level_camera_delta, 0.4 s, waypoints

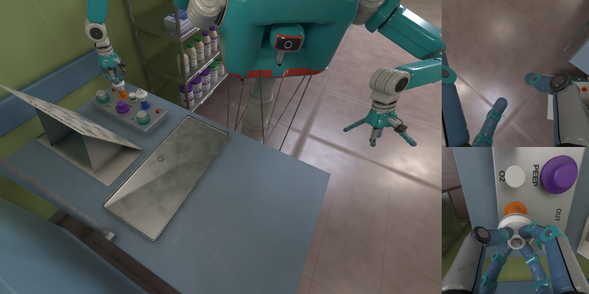R -444 593 800, 0 100 -1, -97 0 -24, 14, tips 0 -12 122, 14 0 122, 0 15 122, -13 0 122. L 554 548 451, 31 92 -23, -66 3 -75, 36, tips 0 25 124, 96 0 108, 0 -24 123, -96 0 108. Base. Camera 1578, 3 81 59, 100 -3 0

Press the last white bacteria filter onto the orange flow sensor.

R500507500501500500486t500519487i472500480m500471480r529500479 L499501500499500499501i499500500m500499500r500500500 B500500500
